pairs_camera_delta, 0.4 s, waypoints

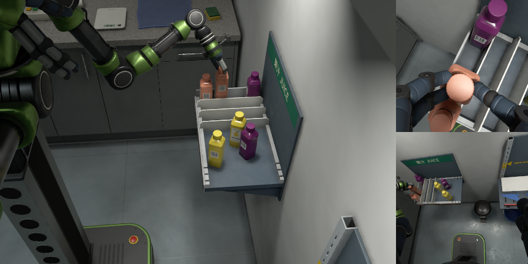R -233 -166 686, 61 33 72, 20 82 -54, 126, tips 0 -75 146, 12 74 147, -12 74 147. L 97 -258 1577, 35 50 79, 43 67 -61, 23, tips 0 20 144, 12 -21 146, -12 -21 146. Base. Camera 2090, 0 -69 -73

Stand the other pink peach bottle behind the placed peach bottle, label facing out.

R: position x=+0 y=+0 z=+0 rotation rx=+0.0 ry=+0.0 rz=-0.1 | L: position x=-8 y=+24 z=+25 rotation rx=+0.0 ry=+0.1 rz=-0.2 grip=-15 thumb thumb_x=+0 thumb_y=-16 thumb_z=-6 index index_x=+0 index_y=+14 index_z=-5 middle middle_x=+0 middle_y=+13 middle_z=-4 | base forward=+1 left=+0 turn_left=-0.1
